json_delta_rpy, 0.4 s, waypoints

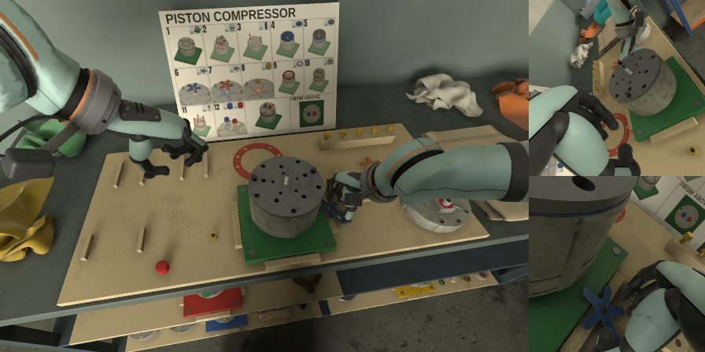R 468 -151 26, -20 18 -96, 97 17 -18, 22, tips 14 15 91, 13 63 92, 5 37 62. L 430 114 197, 0 0 -100, -44 90 0, 10, tips 15 -23 91, 14 -55 92, 5 -36 62. Base. Head -1 37. Camera 206 -1 460, 63 -1 -78, -2 -100 0

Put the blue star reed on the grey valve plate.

{"right": {"position": {"x": -1.1, "y": 0.7, "z": -4.0}, "rotation": {"roll": 0.1, "pitch": -0.1, "yaw": 0.1}, "grip": 0.27, "thumb": {"thumb_x": 0.0, "thumb_y": -0.5, "thumb_z": 0.0}, "index": {"index_x": -0.2, "index_y": 0.0, "index_z": -0.1}, "middle": {"middle_x": 0.0, "middle_y": -0.5, "middle_z": 0.6}}, "left": {"position": {"x": 0.1, "y": 0.6, "z": -0.2}, "rotation": {"roll": -0.1, "pitch": -0.1, "yaw": 0.1}, "grip": 0.12, "thumb": {"thumb_x": -0.1, "thumb_y": 0.2, "thumb_z": 0.0}, "index": {"index_x": -0.5, "index_y": -0.4, "index_z": 0.4}, "middle": {"middle_x": 0.0, "middle_y": -0.2, "middle_z": 0.2}}, "base": {"forward": 0.7, "left": -1.0, "turn_left": 0.0}}
